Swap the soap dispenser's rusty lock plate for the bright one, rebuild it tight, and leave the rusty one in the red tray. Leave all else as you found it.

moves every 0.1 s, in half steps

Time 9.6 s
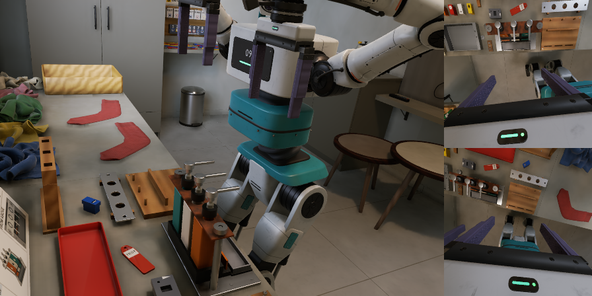C524 R485545491500600500448500585128e473491565 L532558444500600501448499586128e604505436

R498500502 B500500515
B500500508
hold
hold
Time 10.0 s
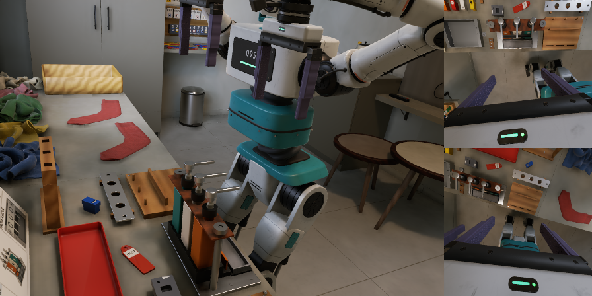C524 R486545490500600500446500584128e472491563 L534558444500600501446500584128e607505437

hold
hold
L500500498500498502500
L501498494501496504500
L503496490501494504500
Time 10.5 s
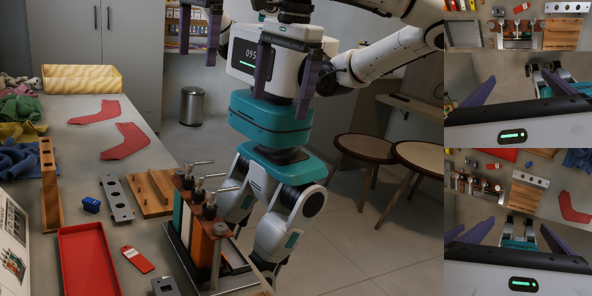C524 R486545490500600500446500584128e472491563 L534558444499600501446499584128e608506437

L504496486503490506500e516508504
L504494484503488508500e522510505
L504494484503488510500e524518501
L505494480505486511500e524520501
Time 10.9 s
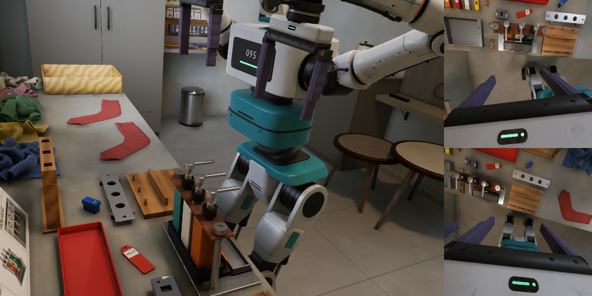C524 R486545490500600500446500584128e472491563 L535557440492600503439493579128e612509437

L505494478506484513500e526526500
L503494478508482515500e528530500
L503496478508482515500e527534498
L503496476510482515500e525538497
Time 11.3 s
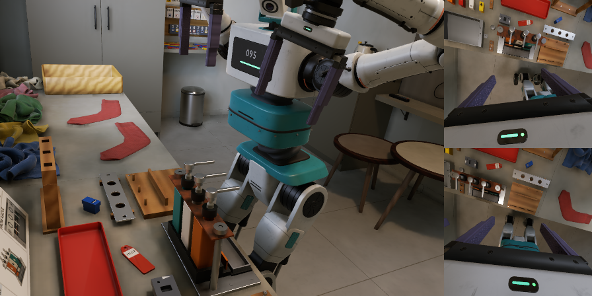C524 R486545490500600500446500584128e472491563 L535555435480598507430481569128e619516437

L499498476512482518500e523544495
L495498477512482518500e519546492
L493500479514484518500e515546492
L489502480514486518500
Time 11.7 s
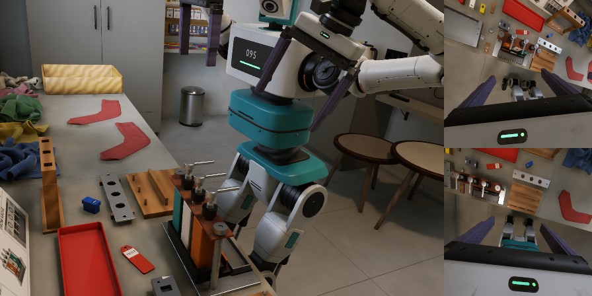C524 R486545490500600500446500584128e472491563 L535555431467594513426466558128e623527435

L482502481514486516500
L478502485516488516500e494550483
L471502490516490516500e489552480
L465500491516494514500e481548477
